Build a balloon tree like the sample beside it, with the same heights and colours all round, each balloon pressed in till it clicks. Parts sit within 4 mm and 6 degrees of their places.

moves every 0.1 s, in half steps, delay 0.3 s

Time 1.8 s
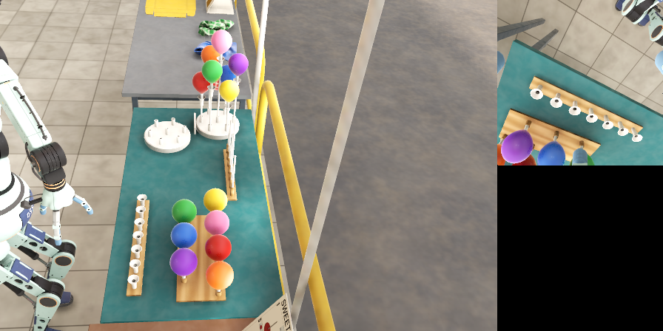C540 R380783500500600499491501600142t500418647i571541647m429541647e325682555

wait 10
B501501500
B504504502
B507509504
B511513505
B514517506
B517521508
B520525509
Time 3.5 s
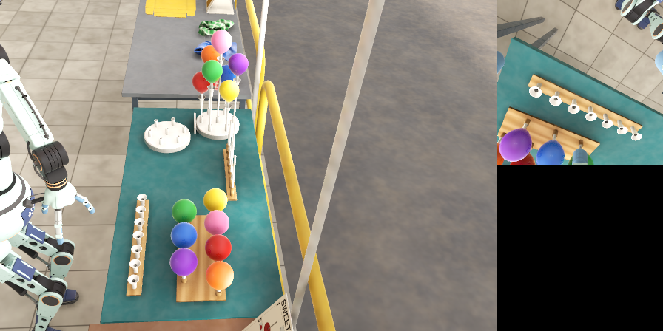C540 R382783503500600499490501600142t500418647i571541647m429541647e328682559

B523528510
B525530512
B527533513
B529535513
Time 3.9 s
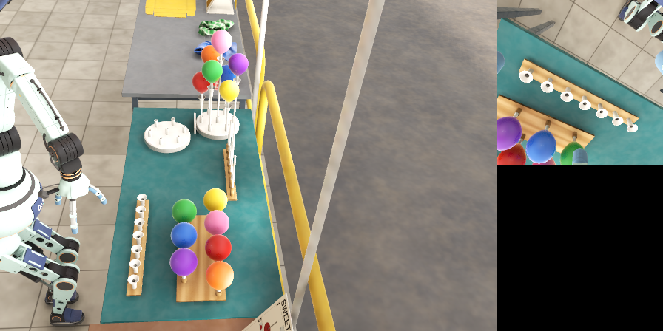C540 R391783515500600499488501599142t500418647i571541647m429541647e335682571

B530536513
B530537514
B531538515
B531537515
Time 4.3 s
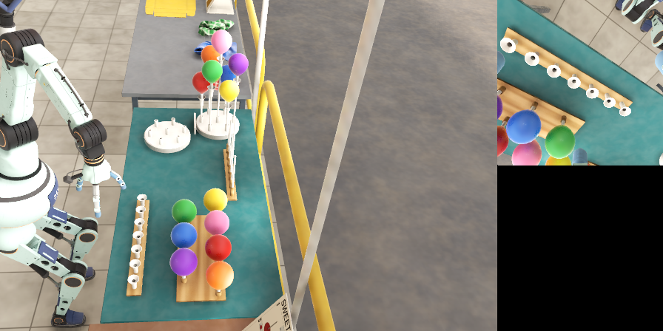C540 R404783535500600499484501599142t500418647i571541647m429541647e346682589

B531537514
B529536513
B528535513
B527533513
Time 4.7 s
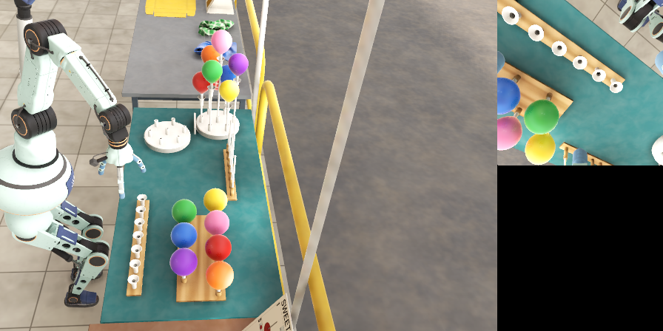C540 R417783557500600499480501598142t500418647i571541647m429541647e357682608

B525530512
B522527510
B520524509
B517520508
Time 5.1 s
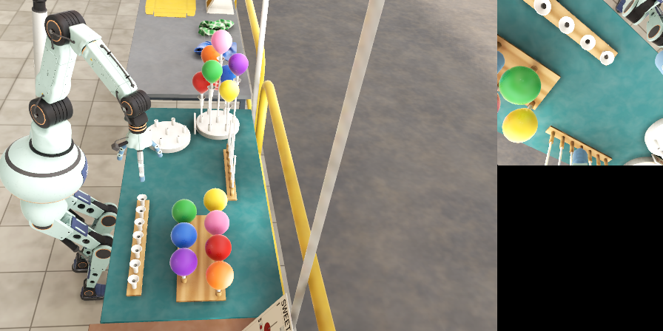C540 R429783578500600499476501597142t500418647i571541647m429541647e366682626

B514516506
B510512505
B506508503
hold
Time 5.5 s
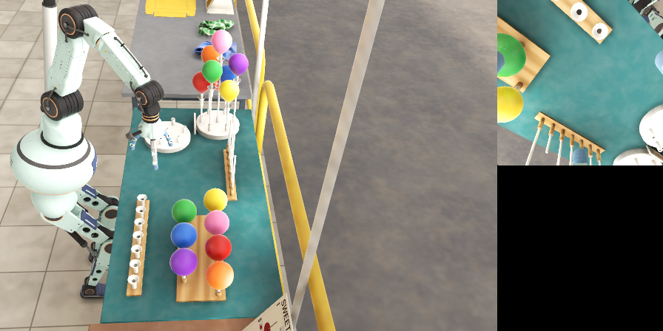C540 R436783592500600499473501596142t500418647i571541647m429541647e372682638

hold
hold
hold
hold
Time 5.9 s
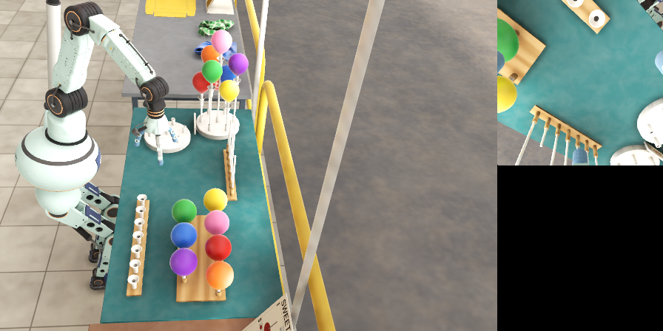C540 R438783596500600499473501596142t500418647i571541647m429541647e373682640

hold
hold
R516494510500496500500t500502500i498499500m502499500
R536488524500490500500t500512500i490494500m510494500
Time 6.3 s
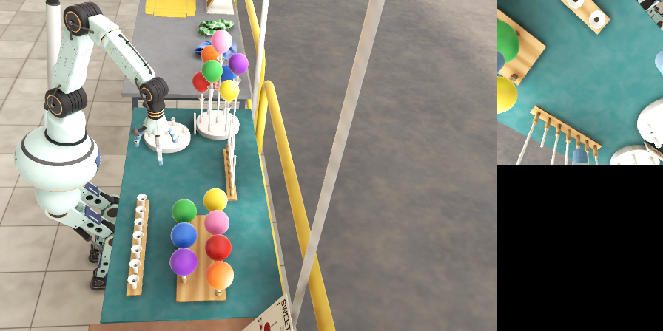C540 R437783596500600499473501596142t500418647i571541647m429541647e373682640

R560480536497482500500i490494500m510494500
R577474547497476500500t500510499i491495499m509495499
R585472553497470500500t500507499i491495499m509495499
R587472555497466500500t500506500i490495500m510495500
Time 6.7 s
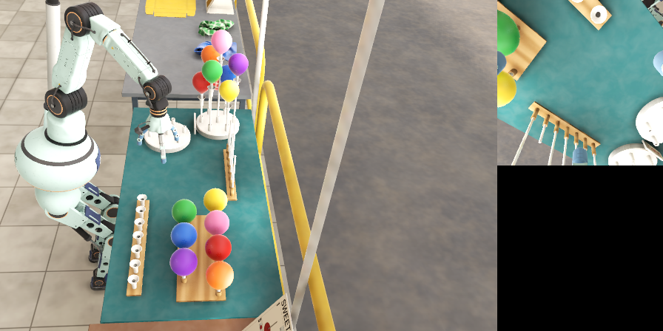C540 R443781599500600499468501595133t500425647i565537647m435537647e375683640

R587474555497464500500t500506500i489494500m511494500
R585474553497462500500t500506500i489494500m511494500
R584476552497462500500t500507500i490494500m510494500
R580478550497464500500t500508500i490494500m510494500
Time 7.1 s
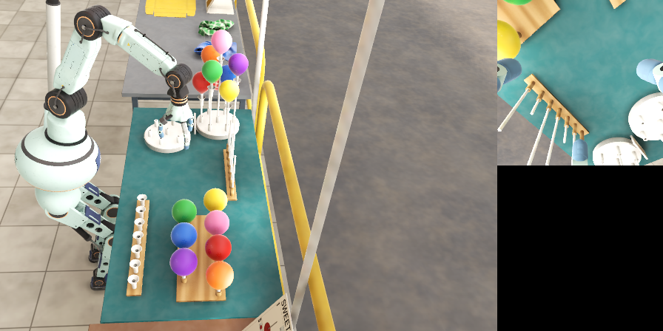C540 R462775611500600496446504584109t500435646i553531647m447531647e385687641

R583478553497464500500t500508500i490494500m510494500
R585478553497464500500t500509500i490494500m510494500
R588480553498464501500t500509500i490494500m510494500
R589480555498466501500t500511500i490494500m510494500
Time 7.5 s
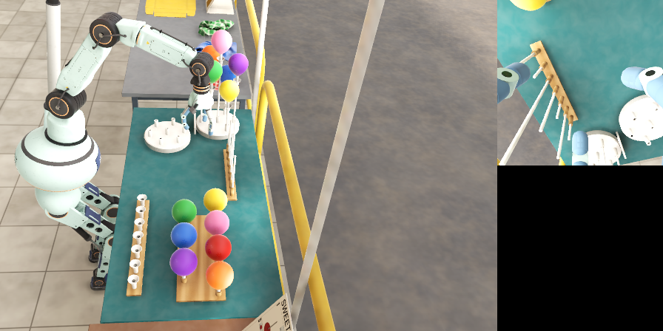C540 R480769622501600493424505565085t500444646i541524647m459524647e397695643

R581488549497472500500t500512500i490494500m510494500
R569496541497480500500t500512500i490494500m510494500
R550504531500486500500t500512500i490494500m510494500
R531512518500490500500t500512500i495497500m505497500
